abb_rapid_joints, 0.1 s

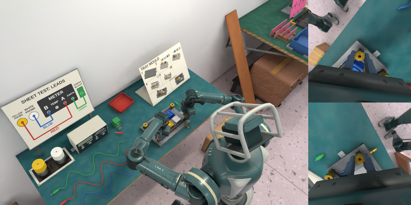R joints 59 44 -59 104 -110 104 165, 452 -213 64, -1 -1 -100, -92 39 0, 27. L joints 88 20 -97 93 -92 83 -166, 453 38 65, 0 0 -100, 86 51 0, 27. Torso joints 400. Base. Camera -60 649 1362, 44 -46 -77, -69 -73 4
T_ROB_R: MoveAbsJ [58.7,43.6,-58.7,104.0,-109.8,103.6,164.6], vmax, fine, tool0;
T_ROB_R: g_MoveTo 27.5;
T_ROB_L: MoveAbsJ [87.8,20.0,-96.5,92.9,-92.4,83.0,-166.0], vmax, fine, tool0;
T_ROB_L: g_MoveTo 27.5;
Set_torso [399.9];
Set_base [0.0,0.0,0.0];

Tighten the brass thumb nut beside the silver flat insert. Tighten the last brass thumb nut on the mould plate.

T_ROB_R: MoveAbsJ [58.7,43.7,-58.7,104.0,-109.9,103.6,164.7], vmax, fine, tool0;
T_ROB_R: g_MoveTo 23.7;
T_ROB_L: MoveAbsJ [87.8,20.0,-96.5,92.8,-92.4,83.0,-166.0], vmax, fine, tool0;
T_ROB_L: g_MoveTo 24.3;
Set_base [0.2,0.0,0.0];
